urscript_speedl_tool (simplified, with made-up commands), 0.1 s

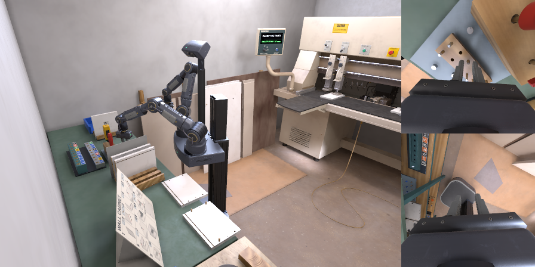R -290 791 2011, 0 100 0, 48 0 88, 34. L -578 883 1639, 0 100 0, -98 0 19, 20. Base. Camera 946, 0 43 90, 100 1 0

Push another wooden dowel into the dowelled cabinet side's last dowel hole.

right: speedl(in_tool([0.000, 0.000, 0.000, 0.00, 0.00, 0.00]), a=5)
right: rq_move(176)
left: speedl(in_tool([-0.002, -0.003, 0.037, -0.04, -0.02, 0.00]), a=5)
left: rq_move(255)
set_base([0.000, 0.000, 0.00])
